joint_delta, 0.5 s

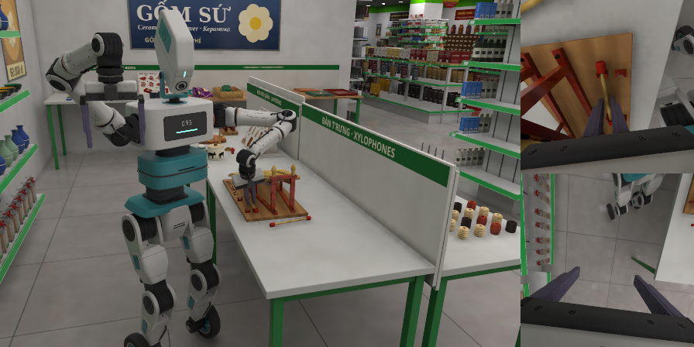R joints -17 138 27 70 -47 106 -145, 419 -429 447, 0 0 -100, 50 87 0, 128. L joints 90 40 -115 124 89 -93 -121, 267 242 40, -26 37 -89, -47 -85 -22, 15. Torso joints 382. Base. Camera 1503 -956 739, -67 68 -31, 71 71 2

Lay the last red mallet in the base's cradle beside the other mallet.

R499503501494501504498500 L611490586499661420503504 T497 B500500500
